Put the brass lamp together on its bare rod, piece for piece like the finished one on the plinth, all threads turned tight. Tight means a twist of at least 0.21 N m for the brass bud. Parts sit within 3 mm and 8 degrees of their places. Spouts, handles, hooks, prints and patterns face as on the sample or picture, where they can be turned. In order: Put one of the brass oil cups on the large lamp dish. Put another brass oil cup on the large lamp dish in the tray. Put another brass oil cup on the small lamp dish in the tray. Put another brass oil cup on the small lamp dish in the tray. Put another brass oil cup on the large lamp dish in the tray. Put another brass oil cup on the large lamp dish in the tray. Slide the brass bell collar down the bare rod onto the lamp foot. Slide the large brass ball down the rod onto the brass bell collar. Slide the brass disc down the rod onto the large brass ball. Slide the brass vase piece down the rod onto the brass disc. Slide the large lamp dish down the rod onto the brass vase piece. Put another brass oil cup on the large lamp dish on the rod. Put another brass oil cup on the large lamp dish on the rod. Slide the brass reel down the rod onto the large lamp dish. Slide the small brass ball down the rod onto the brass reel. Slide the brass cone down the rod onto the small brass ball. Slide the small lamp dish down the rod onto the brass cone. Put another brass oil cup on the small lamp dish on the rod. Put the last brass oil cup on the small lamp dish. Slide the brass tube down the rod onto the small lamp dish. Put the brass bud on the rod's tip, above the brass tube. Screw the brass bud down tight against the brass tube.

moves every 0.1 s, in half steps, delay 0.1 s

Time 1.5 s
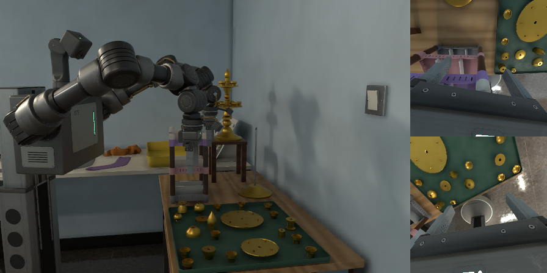C509 R487567529500600500488500401110e440486491 L504565629500600500488500401110e456483668

hold
R500496500 L500496500
R500486500e500488500 L500486500e500488500
R500474500e500474500 L500474500e500474500
R498462500e500462500 L500462500e500462500
R498454500e498456500 L498452500e498456498
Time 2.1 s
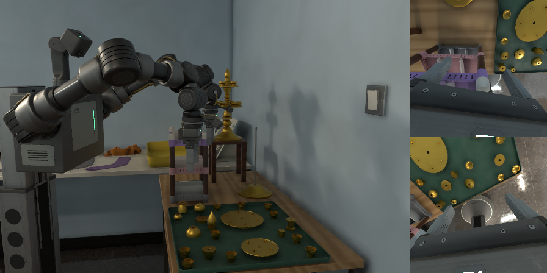C509 R488563529500600500488500401110e440481491 L504561630500600500488500401110e456478668

R498450500e498454500 L498450500e498454498
R500452500e498456500 L500452498e500456498
R500456500e500456500 L500456500e500458500
R500458500e500458500 L500458500e500458500
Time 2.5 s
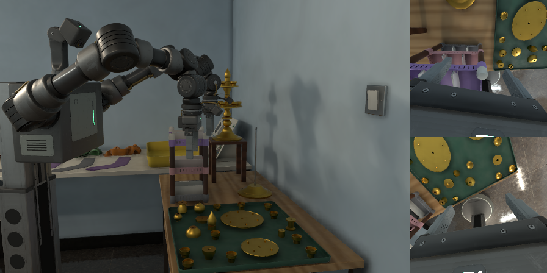C509 R487554529500600500488500401110e439473491 L504552629500600500488500401110e455471668

R500458500e500458500 L500458500e500458500
R500460500e500460500 L498462500e500460500
R500460500e500460500 L498462500e500460500
R500460500e500460500 L500458500e500460500
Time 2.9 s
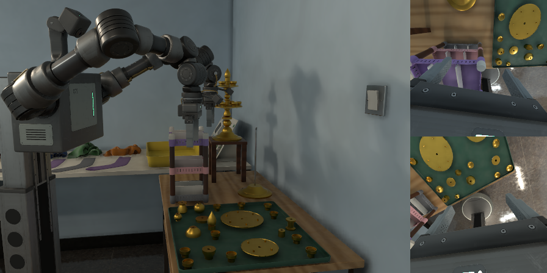C509 R487545529500600500488500401110e439464491 L504543629500600500488500401110e455462668

R500460500e500460500 L500458500e500460500
R498460500e500460498 L500462500e500460500
R498460500e500460498 L500460500e500460500
R500462500e502460500 L500460500e502460500
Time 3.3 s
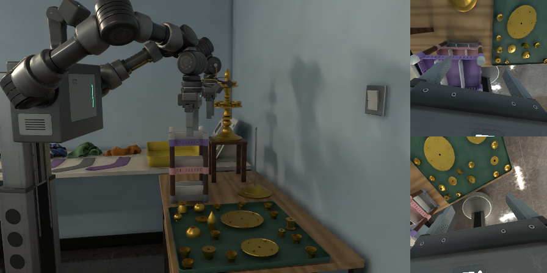C509 R487536529500600500488500401110e439456491 L504535629500600500488500401110e455453668

R500460500e502460500 L500460500e502460502
R500462500e502460498 L500462500e502460502
R500472500e502466498 L500472500e502466502
R500486500e502480498 L498484500e502480502
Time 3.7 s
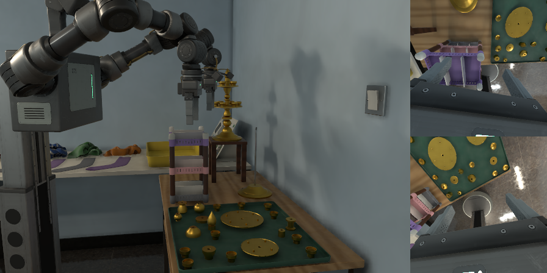C509 R487527529500600500488500401110e440445491 L504525629500600500488500401110e456443668

hold
R500498500
hold
hold
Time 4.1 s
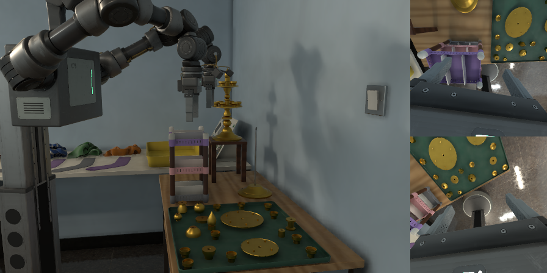C509 R487526529500600500488500401110e440445491 L503524630500600500488500401110e456442668

hold
B500500502
B500500506
B499500513
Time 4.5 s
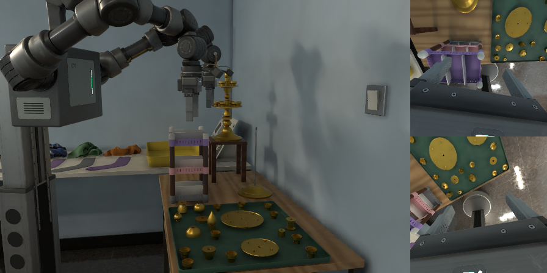C509 R487526529500600500489500401110e440445491 L503524630500600500489500401110e456442668

B498500521
B498500529
R499498504 L499500504 B498500535
L499500504 B498500541
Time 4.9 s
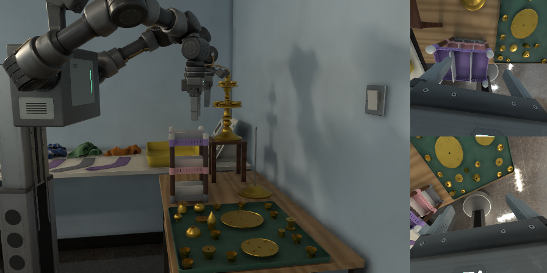C509 R491526541500600500497500400110e447445499 L498524642500600500497500400110e448442677

R500500502 B497500547
B496500553
B496500559
R498498502 L496498502 B496500565
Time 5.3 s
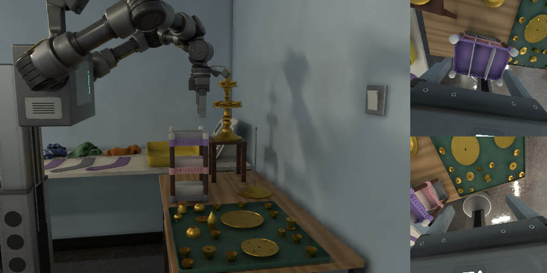C509 R495526559500600500510500400110e455445510 L489524661500600500510500400110e436442687

B496500568
B495500573
B495500576
R498498500 B495500579
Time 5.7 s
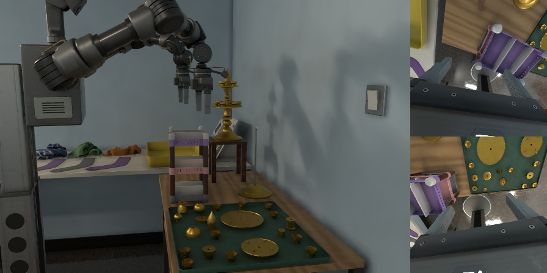C509 R495526594500600500533500406110e468445539 L465524692500600500533500406110e405442706

L498498499 B495500582
R497498501 B494500585
B494500586
B494500586
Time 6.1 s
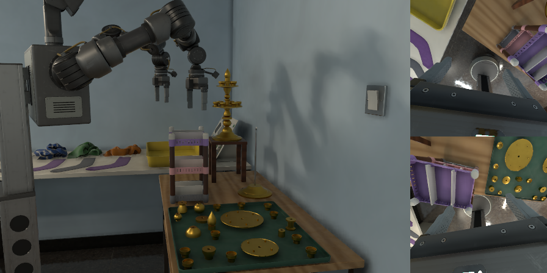C509 R487526625500600500552500415110e473445562 L437524714500600500553500415110e380442714

B494500588
B494500587
B495500584
B495500583
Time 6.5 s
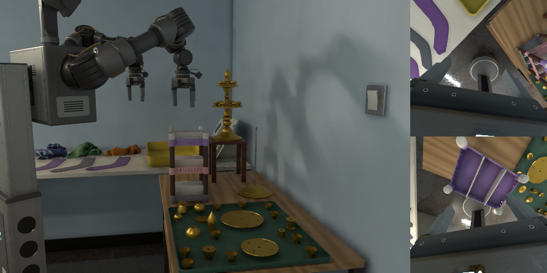C509 R470526659500600500572500431110e473445594 L399524732500600500572500431110e344442717

B495500582
B494500579
B495500576
B495500572
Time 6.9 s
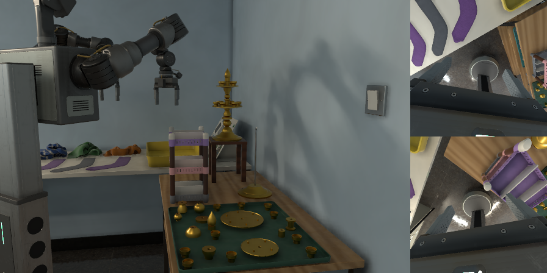C509 R448526685500600500587500450110e465445623 L362524739500600500587500450110e311442712

R501498497 B495500567
B495500561
B496500556
B497500551
